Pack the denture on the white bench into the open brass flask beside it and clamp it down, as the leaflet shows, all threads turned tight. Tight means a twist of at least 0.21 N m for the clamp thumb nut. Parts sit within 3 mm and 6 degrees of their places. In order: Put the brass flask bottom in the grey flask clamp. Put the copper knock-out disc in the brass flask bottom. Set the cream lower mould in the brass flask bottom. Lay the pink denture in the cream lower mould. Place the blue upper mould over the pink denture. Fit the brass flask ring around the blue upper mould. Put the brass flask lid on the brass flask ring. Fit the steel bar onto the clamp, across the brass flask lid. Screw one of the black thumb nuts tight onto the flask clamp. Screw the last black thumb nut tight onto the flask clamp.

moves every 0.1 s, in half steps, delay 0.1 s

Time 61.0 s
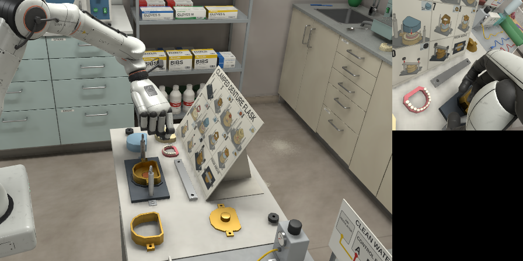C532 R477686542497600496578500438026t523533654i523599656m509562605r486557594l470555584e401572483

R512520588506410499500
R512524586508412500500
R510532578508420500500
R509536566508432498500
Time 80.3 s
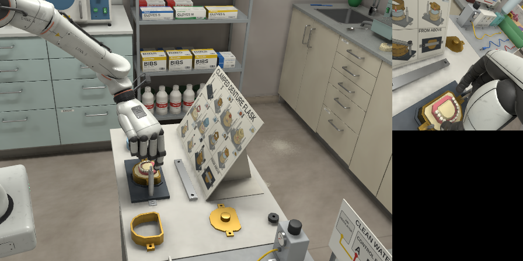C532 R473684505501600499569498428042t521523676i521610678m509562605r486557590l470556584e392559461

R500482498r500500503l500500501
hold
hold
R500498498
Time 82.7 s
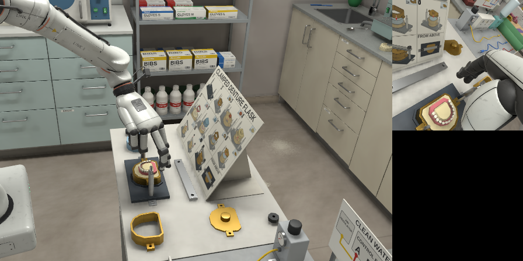C532 R473680506501600498571498430130t521492677i533644678m509644678r486557593l469556585e391559460

R486492541500478500500t500511500i500488500m500487500
R480496553500472500500t500510500i500489500m500488501
R478500559500468502500t500512500i500490500m500488500
R476504566500464502500t500512500i500489500m500488500
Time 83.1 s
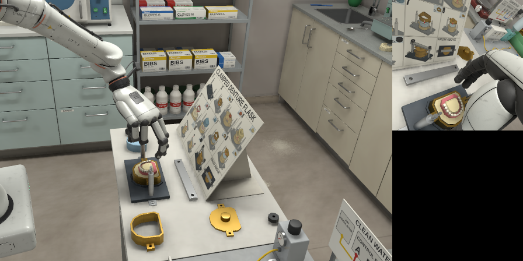C532 R469680517501600498584498446099t521508677i533628678m509628678r486557593l469556585e389559461

R476506568502462501500t500503500i500489500m500495500
R475508571502462501500t500502500i500496500m500495500
R475512571502462500500t500502500i500497500m500496500
R477516570502462500500t500502500i500501500m500498500
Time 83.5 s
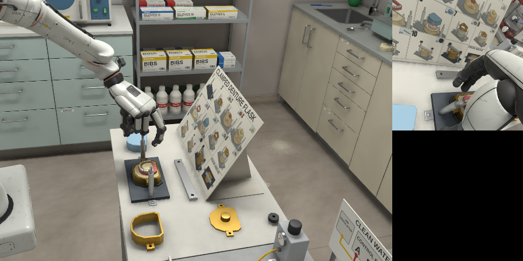C532 R464682533501600497596499472084t521514677i533620678m509619678r486557593l469556585e388560465

R478518566502462501500t500500499i500499500m500498500
R479522561502464501500t500501500
R479526555502470501500t500507500i500496500m500496500r500500498l501500498
R483530546502476501500t500502500i501500500m500499500r500500501l501500500
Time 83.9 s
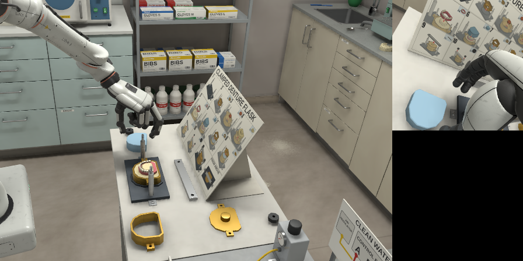C532 R459687547500600497600499498080t522516677i533618678m509617678r486557593l470556584e389561470

R488528532502482501500t500499500i500499500m500501500
R494526518502488501500
R498520507502494500500
R498512500
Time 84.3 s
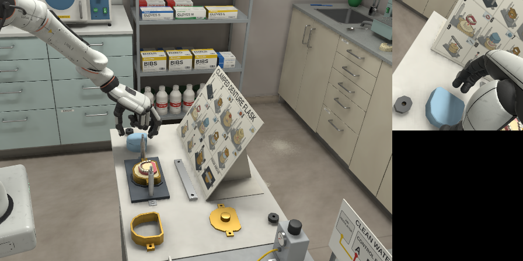C532 R457693552500600497600500508081t521516677i533617678m509618678r486557594l470556585e390563474

hold
hold
hold
R503512497502500501500
R503528497504498501500
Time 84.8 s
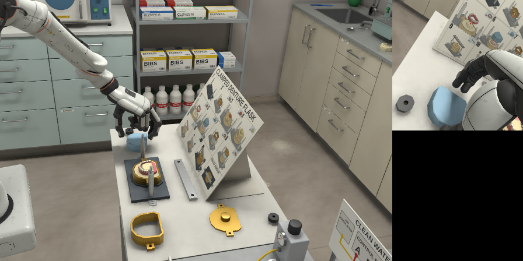C532 R457694553500600498600500508081t521516677i533617678m509618678r486557594l470556585e390564474

R501532498
R500526498
R499514496
R499504496
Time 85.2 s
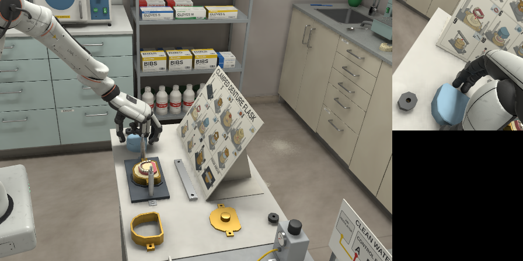C532 R458701552500600499600500509081t521516677i533617678m509618678r486557594l470556585e392565477

hold
hold
Rt500505500i500496500m500495500
hold
Rt500505500i500495500m500495500
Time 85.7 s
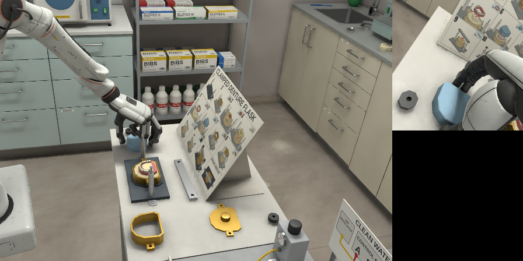C532 R458701552500600499600500509076t521518677i533615678m509615678r486557594l470556585e392565477

Rt500504500i500495500m500495500
Rt500499500i500495500m500495500
Ri500499500m500499500
Rt500507499i500498499m500498499r500500498l500500499
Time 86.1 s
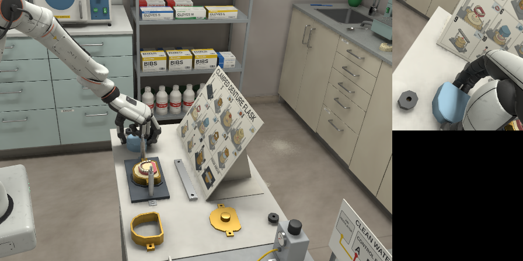C532 R458701552500600499600500509070t521519677i533610678m509610678r486557594l470556585e392565477

Rt501516498i500495499m500496498r500500496l500500496
Rt501520498i500491499m500492498r500500496l501500496
Rm500491498r500500496l501501496
R500486498t501518498i499489499m500489498r500500496l501501496
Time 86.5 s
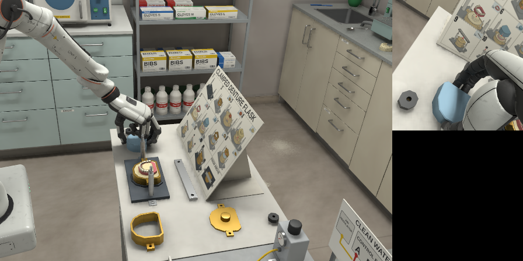C532 R458701552500600499600500509067t522522676i534610678m509610677r486557590l470556581e392565477

R500462498r500500496
R500432494r499501496l500501497
R502404485t501519497r499501496l500501497
R507388471500498502500
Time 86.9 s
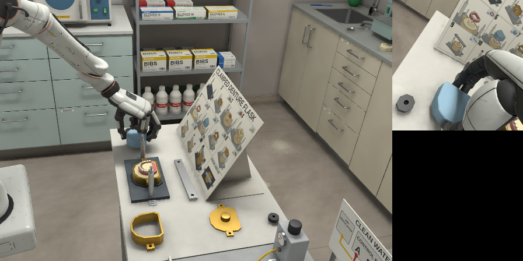C532 R458691552500600500600500509066t522522677i534609678m509609678r486558585l470557577e389561469

R513384455500494502500r500501496l500501497
R520396433498492500500
R525412411498490500500
R529442396498490500500m499491498r500502498l500501499
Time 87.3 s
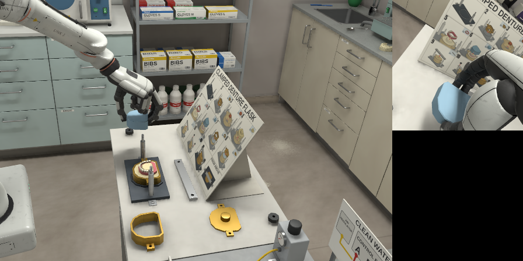C532 R461668541500600500599500514066t522522677i534609678m509609678r486558581l469559573e381555450

R535470386500488500500
R534504384498488500500
R533534386498490500500
R527560411498492499500
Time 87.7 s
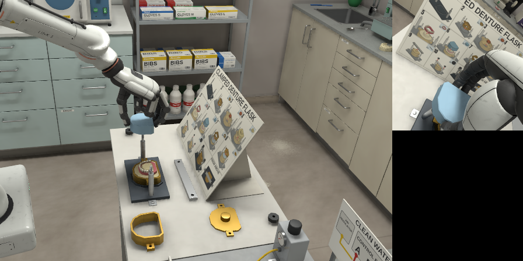C532 R468665517499600500597501523066t521522676i533609678m509609678r486560580l469560573e373554437

R519580437498494499500
R509580465
R502566485
R500540498500500498500
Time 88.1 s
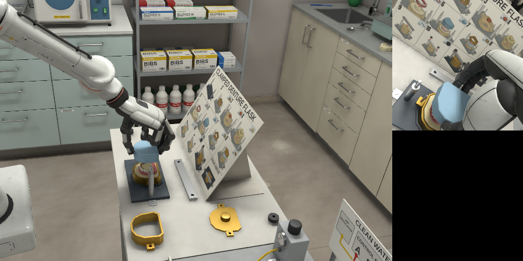C532 R472681505499600499596501527066t521522676i533609678m509609678r486560580l469560573e377554441

R498516500
R498500500
hold
hold
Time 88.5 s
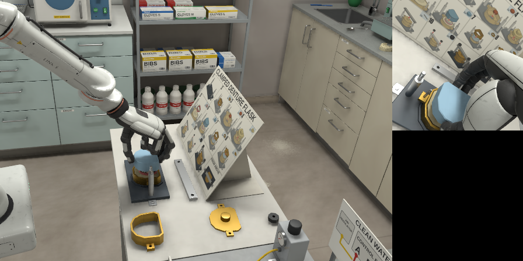C532 R472685505500600499596501527066t521522676i533609678m509609678r486560580l469560573e379554442

R500504498502500500500
R501512498
R501520498
R500522500
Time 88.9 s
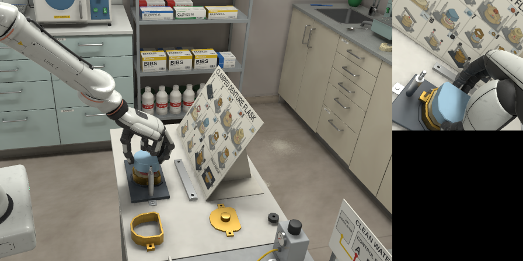C532 R472687505500600500596500527066t521522676i533609678m509609678r486560580l469560573e380555444

R498518499
R498512499502500500500
hold
R500500498
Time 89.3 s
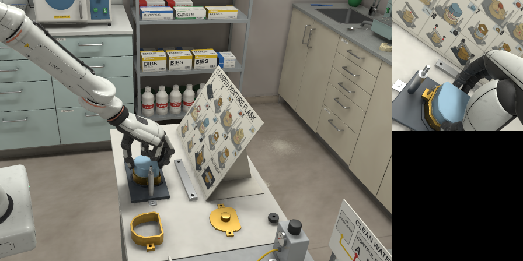C532 R472691505500600500596500527066t521522676i533609678m509609678r486560580l469560573e382555445

hold
hold
Rt501515499i499492499m500493499r499501500
R500500500500498500500t500505500i500497500m500498500r500501500
Rt500499500i500501500m500501500r500499500
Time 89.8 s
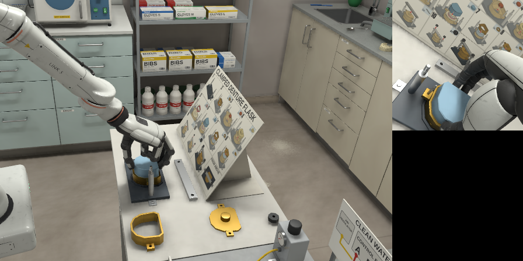C532 R472691505500600500596500527067t521521677i533609678m509609678r486561580l469560573e382555445

R500500498t500499500r500499500
Rt500499500i500502500m500502500
Rt500498500i500502500m500502500
Rt500495500i500506500m500506500r500500502l500499502
Rt500490500i500511500m500511500r500497504l500500504
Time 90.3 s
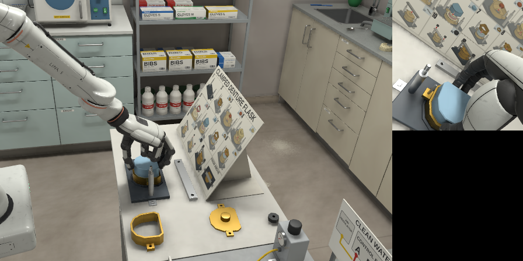C532 R472691505500600500596500528074t521518677i533613678m509613678r486559580l469559573e383555445

Ri500510500m500510500r500498508l500498505
R500494498t500495500r500499506l501497508
R500478498500502500500r500500504
R501458498500504500500r500500503l501498504
